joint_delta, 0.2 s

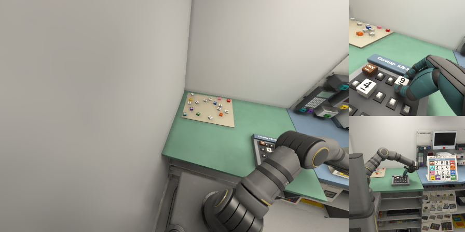R joints 30 56 -43 79 -95 -88 99, 428 -299 43, 5 55 -83, 100 -2 4, 7, tips 17 26 104, 14 54 105, 6 38 53. Torso joints 470. Base. Camera 12 178 638, 62 17 -77, 26 -97 0

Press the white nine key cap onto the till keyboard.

R496496499504497502503501t500499500i500501500m500500501 B500500500
